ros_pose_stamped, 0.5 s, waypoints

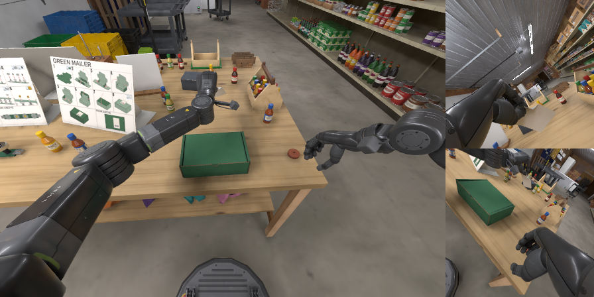R 398 -282 981, -7 16 -98, 90 43 0, 30, tips 15 24 124, 21 69 125, 4 69 125, -12 70 122, -27 72 109. L 756 37 1040, 82 -3 -58, -58 2 -82, 0, tips 15 -41 124, 22 -51 126, 4 -52 125, -13 -49 121, -28 -50 110. Base. Head 0 46. Camera 93 -2 1381, 67 0 -75, 0 -100 0
right_pose: {position: {x: 0.3983, y: -0.2817, z: 0.9807}, orientation: {x: -0.534, y: -0.841, z: -0.048, w: 0.073}}
right_gripper: {position: 0.0301}
right_thumb: {thumb_x: 0.0149, thumb_y: 0.0242, thumb_z: 0.1242}
right_index: {index_x: 0.0208, index_y: 0.0693, index_z: 0.1253}
right_middle: {middle_x: 0.0042, middle_y: 0.0693, middle_z: 0.1249}
right_ring: {ring_x: -0.0122, ring_y: 0.0697, ring_z: 0.1220}
right_little: {little_x: -0.0274, little_y: 0.0722, little_z: 0.1090}
left_pose: {position: {x: 0.7563, y: 0.0372, z: 1.0398}, orientation: {x: -0.616, y: 0.640, z: -0.331, w: 0.318}}
left_gripper: {position: 0.0000}
left_thumb: {thumb_x: 0.0152, thumb_y: -0.0408, thumb_z: 0.1236}
left_index: {index_x: 0.0215, index_y: -0.0507, index_z: 0.1256}
left_middle: {middle_x: 0.0044, middle_y: -0.0518, middle_z: 0.1247}
left_ring: {ring_x: -0.0128, ring_y: -0.0492, ring_z: 0.1212}
left_little: {little_x: -0.0279, little_y: -0.0495, little_z: 0.1096}
base: {forward: 0.0000, left: 0.0000, turn_left: 0.000}
head: {pan: 0.000, tilt: 0.801}

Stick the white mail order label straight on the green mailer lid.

right_pose: {position: {x: 0.3980, y: -0.2815, z: 0.9806}, orientation: {x: -0.534, y: -0.841, z: -0.048, w: 0.074}}
right_gripper: {position: 0.0303}
right_thumb: {thumb_x: 0.0150, thumb_y: 0.0239, thumb_z: 0.1243}
right_index: {index_x: 0.0208, index_y: 0.0695, index_z: 0.1254}
right_middle: {middle_x: 0.0043, middle_y: 0.0694, middle_z: 0.1250}
right_little: {little_x: -0.0274, little_y: 0.0729, little_z: 0.1095}
left_pose: {position: {x: 0.7589, y: 0.0104, z: 1.0392}, orientation: {x: -0.602, y: 0.652, z: -0.338, w: 0.312}}
left_thumb: {thumb_x: 0.0179, thumb_y: -0.0468, thumb_z: 0.1216}
left_index: {index_x: 0.0203, index_y: -0.0449, index_z: 0.1234}
left_middle: {middle_x: 0.0046, middle_y: -0.0502, middle_z: 0.1235}
left_ring: {ring_x: -0.0121, ring_y: -0.0498, ring_z: 0.1208}
left_little: {little_x: -0.0279, little_y: -0.0497, little_z: 0.1097}
base: {forward: -0.0019, left: -0.0051, turn_left: 0.038}
